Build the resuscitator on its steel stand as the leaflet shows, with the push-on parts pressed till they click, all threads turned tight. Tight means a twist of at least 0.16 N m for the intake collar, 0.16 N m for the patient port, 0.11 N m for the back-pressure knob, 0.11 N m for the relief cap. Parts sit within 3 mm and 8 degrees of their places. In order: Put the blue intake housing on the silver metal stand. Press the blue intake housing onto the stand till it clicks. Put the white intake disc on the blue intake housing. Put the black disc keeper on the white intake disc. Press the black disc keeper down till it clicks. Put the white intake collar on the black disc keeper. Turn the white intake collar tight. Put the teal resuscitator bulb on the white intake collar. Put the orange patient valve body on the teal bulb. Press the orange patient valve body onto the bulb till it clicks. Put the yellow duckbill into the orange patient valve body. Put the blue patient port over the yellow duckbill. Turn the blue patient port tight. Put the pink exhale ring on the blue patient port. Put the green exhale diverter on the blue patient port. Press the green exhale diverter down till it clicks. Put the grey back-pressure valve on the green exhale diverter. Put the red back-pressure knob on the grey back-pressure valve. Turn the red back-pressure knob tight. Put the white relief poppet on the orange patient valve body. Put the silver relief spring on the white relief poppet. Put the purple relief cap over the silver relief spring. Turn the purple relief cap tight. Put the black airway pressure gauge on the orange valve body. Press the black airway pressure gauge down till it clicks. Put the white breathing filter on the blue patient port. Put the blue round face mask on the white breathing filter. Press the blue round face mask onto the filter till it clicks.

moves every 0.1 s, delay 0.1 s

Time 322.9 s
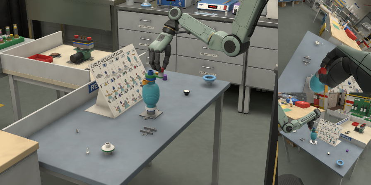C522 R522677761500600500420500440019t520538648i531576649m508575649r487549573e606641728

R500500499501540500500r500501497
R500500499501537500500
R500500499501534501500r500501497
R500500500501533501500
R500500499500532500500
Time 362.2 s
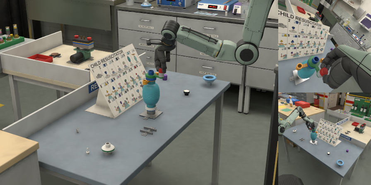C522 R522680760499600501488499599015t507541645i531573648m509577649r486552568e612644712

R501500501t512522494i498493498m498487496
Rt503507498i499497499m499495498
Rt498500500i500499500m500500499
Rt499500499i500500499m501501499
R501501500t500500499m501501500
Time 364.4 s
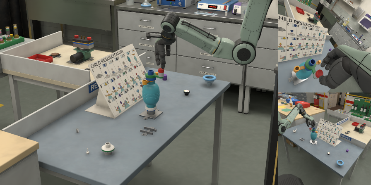C522 R522672761500600500489500599028t517532649i530579650m508580650r487549577e609643713

Rt500482502i497522503m498481484
Rt500467501i496535501m499475464
Rt501462498i493536497m500478451
Rt501471496i493524495m502490458
Rt501485497i493511497m501497479
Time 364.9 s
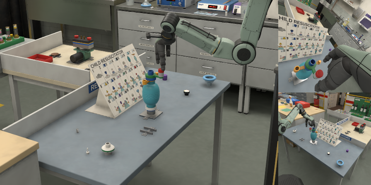C522 R522672761500600500489500599063t519502651i526614652m507555615r487549579e609643713

Rm500498492
Rm500500496
hold
hold
R493497493500499500500t500501501i500493502
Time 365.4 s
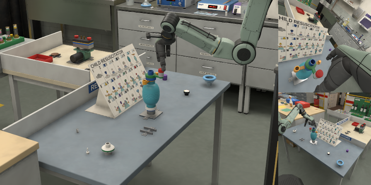C522 R522672761500600500489500599082t520487648i520625648m508552590r487549579e609643713

R486494485500498500500t500505501i500489502
R477494477500495500500t500508501i500487501
R471498470500492500500t500511501i500488500
R466500465500490500500t500510501i500489500
R465501463499488500500t500507499i500490500
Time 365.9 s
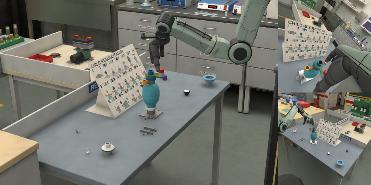C522 R513670751500600500481499598067t520494649i520610650m508552590r487549579e603642712

R464501463499487500500t500505499i500489500
R464502463499486500500t500507499i500489500
R465502463500484501500t500510500i500489500
R465502463500483501500t500511500i500489500
R464503463499483501500t499511500i500489500
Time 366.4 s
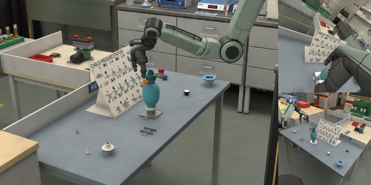C522 R493671731500600501457500590046t520507649i520594650m508552590r487549579e592639708

R464503463499483500500t500511500i501489500
R465504463499483500500t500511500i501488500
R464504463499483501500t500511500i500494500
R464504463499483501500t500511500i500494500
R464503463499483501500t500511500
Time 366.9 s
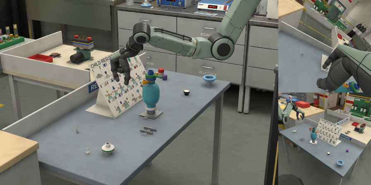C522 R473673710501600500430501572022t519524649i521577650m508552589r487549579e580634703

R464504463499484501500t500511500
R465505464499485501500t501508498i502491497m500500499r500500499
R464506464499486501500t500501500i500500499m500501500r500500501
R465506464500487502500t500501500i500502500
R468506467500490502500t500507498i500496499m500500499r500500499
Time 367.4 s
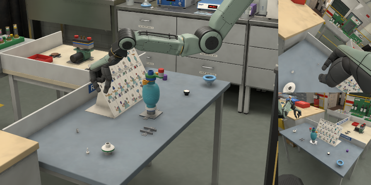C522 R453676689501600500413501548004t520537648i522570648m508552589r487549579e565624696

R471506471499492501500t502520494i503481494m500500496r500500496
R477507477499494501500t500500501i500502501m500499500r499500500
R483509484t499494502m500500502r500500502
R490507492499499501500i498512503m500500502
Rm500500501
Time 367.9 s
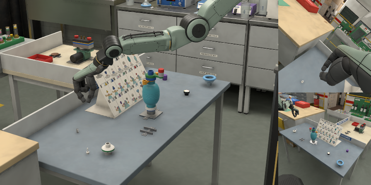C522 R439680674501600500407500536000t520542648i522570649m508552588r486548579e551609689

R500501501
hold
hold
R500502500
R500506500e500507500
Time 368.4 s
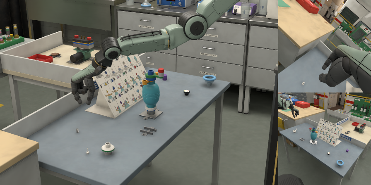C522 R438681673500600500407500536006t519538648i521575650m508552590r487549580e550608689

R500512500e501514500
R501518501e501519500
R500522501e499518500
R500525500e498518499
R500522500e499519499
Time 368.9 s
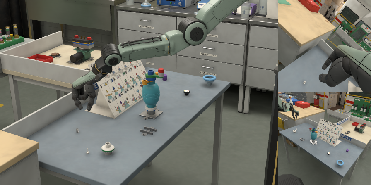C522 R438689674500600500407500536006t519538648i521575650m508552590r487549580e550614689

R500519500e500520500
R500519500e500520500
R500520500e500520500
R500519500e500521500
R500519500e501521500
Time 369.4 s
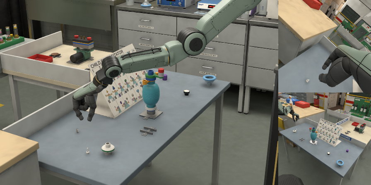C522 R438701673500600500407500536006t519538648i521575650m508552590r487549580e550625689

R500520500e500520500
R500520500e500520500
R500519500e500521500
R500520500e501521500
R501520500e500521500
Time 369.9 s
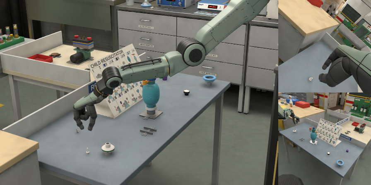C522 R438712673500600500407500536006t519538648i521575650m508552590r487549580e550637689

R501519500e500520500
R500518500e500519500
R500518500e500519500
R500516500e501520500
R500511500e501519500
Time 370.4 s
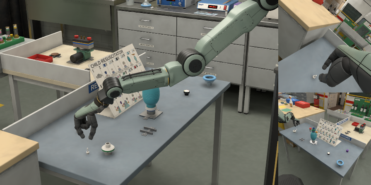C522 R438723673500600500407500536006t519538648i521575650m508552590r487549580e550648689

R500505500e501511500
hold
hold
hold
hold
